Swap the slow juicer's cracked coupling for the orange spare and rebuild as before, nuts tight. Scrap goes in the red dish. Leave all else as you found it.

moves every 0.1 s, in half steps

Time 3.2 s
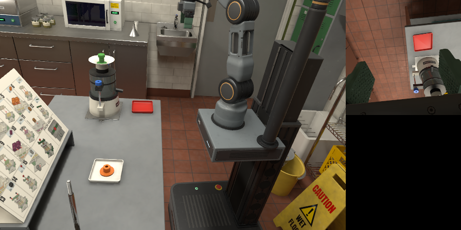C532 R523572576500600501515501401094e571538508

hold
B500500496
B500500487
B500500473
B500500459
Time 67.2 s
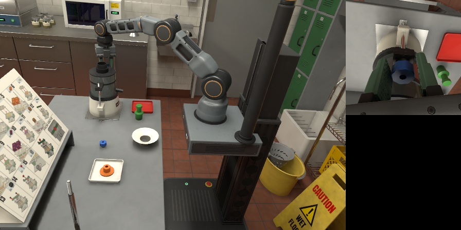C532 R424630562500600500593500537037e501569529

R500500500500622497500
R500500500499624499500
R500500500500624500500
R500500500501622499500
R500500500500622497500
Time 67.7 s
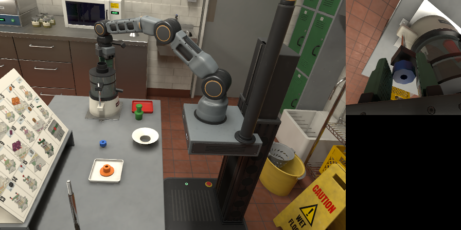C532 R424630562500600500574500433037e501569529

R500500500499622499500
R500500500500624500500
R500500500501624499500
R500500500501622499500
R500500500500624500500
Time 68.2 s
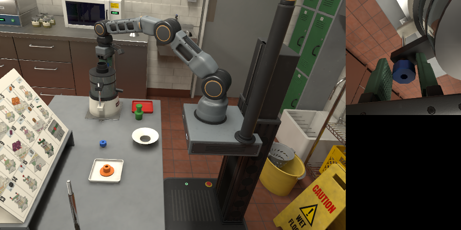C532 R424630562500600500471500404037e501569528

R500500500500622500500
R500498500499624499500
R500500500499624499500
R500500500500622500500
R500500500501624499500
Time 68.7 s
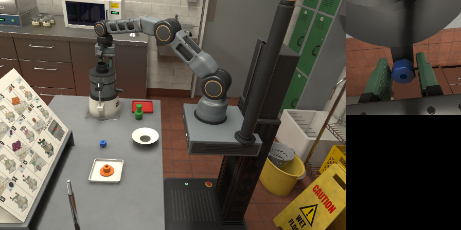C532 R424630562500600500400500495037e501569528

R500500500500624497500
R500500500499624499500
R500500500500622500500
R500500500500622500500
R500500500501624499500
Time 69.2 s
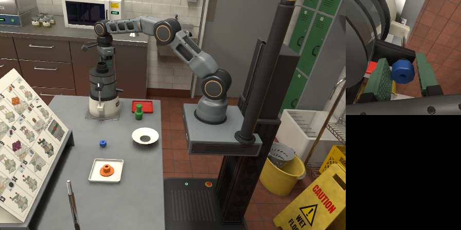C532 R424630562500600500443500582037e501569529

R500500500501624499500
R500500500500614500463
R500500500500574500500
hold
hold
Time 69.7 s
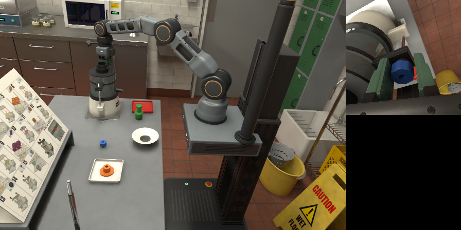C532 R424630562500600500517500599030e501569528

R500500500500500500500
hold
hold
hold
R500500500500450500500
R500500500500400500500
